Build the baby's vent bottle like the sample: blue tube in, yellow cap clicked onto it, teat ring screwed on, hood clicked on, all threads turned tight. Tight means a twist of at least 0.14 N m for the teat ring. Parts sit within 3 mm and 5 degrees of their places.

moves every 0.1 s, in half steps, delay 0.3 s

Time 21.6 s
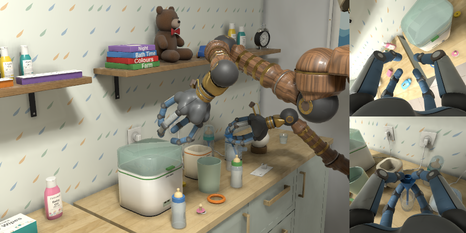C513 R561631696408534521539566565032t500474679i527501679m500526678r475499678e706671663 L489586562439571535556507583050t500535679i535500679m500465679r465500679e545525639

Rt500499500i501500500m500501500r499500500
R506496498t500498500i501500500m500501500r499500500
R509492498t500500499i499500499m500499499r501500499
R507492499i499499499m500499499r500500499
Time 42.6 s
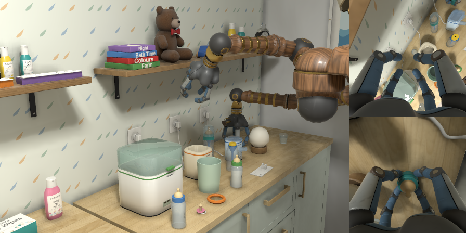C513 R582670784500600500503500600053t500465679i536500679m499538679r464500679e673600731 L515571656468575558584494553051t500535679i535500679m500465679r466500678e629530662

L499500496
hold
L499500496
L499500496
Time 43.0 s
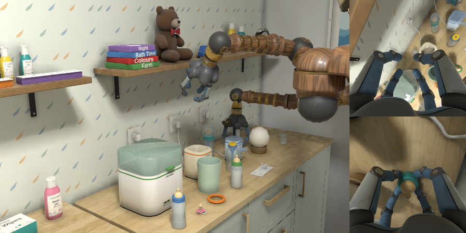C513 R582670784500600500504500600052t500466678i535501678m499537678r464500678e673600731 L514570656468574558584495554051t500535679i535500679m500465679r466500678e628529662

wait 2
R500486494500498500500
R499472490500492500500
R498448479500476500500e504478507
R496430461500458500500e509468514
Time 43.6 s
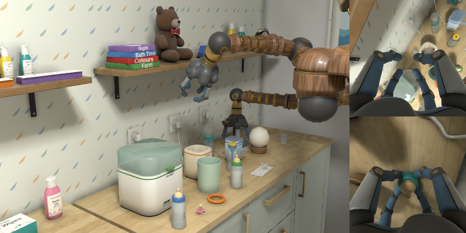C513 R582670784500600500503500600052t500466678i535501678m499537678r464500678e673600731 L514570656468575558584495554051t500535679i535500679m500465679r466500678e628529662

R496420449502438499500
R497422437500422500500
R497432432499414498500
R501442433499410498500e511472509
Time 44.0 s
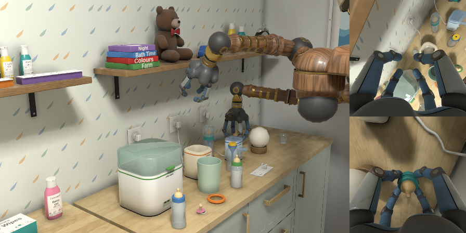C513 R582658778500600500480500598052t500466678i535501678m499537678r464500678e676596734 L514570656468575558584495554051t500535679i535500679m500465679r466500678e628529662

R504452434499408498500e513472510
R506458435499408498500e512476508
R505464438499408498500r540501476e508480506
R507466440499408498500e507484505
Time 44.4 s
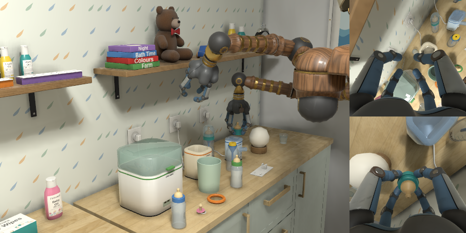C513 R582644765500600501424499565051t500466678i535501678m499537678r464500678e681590736 L514570656468575558584495554051t500535679i535500679m500465679r466500678e628529662

R505472441499408498500e505486503
R502476441499408498500e505468506
R499478440499410498500e502450509
R496480443499410498500e494460505
